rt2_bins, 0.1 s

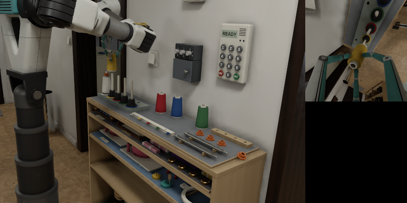R 596 215 268, 28 31 -91, -90 41 -14, 44, tips 0 -27 199, 25 14 199, -25 15 199. Base. Camera -459 -1007 477, 73 63 -28, 66 -75 3

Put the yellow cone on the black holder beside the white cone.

0 129 129 125 126 128 128 212 128 128 128 128 128 128 128 128 128 128 128 128
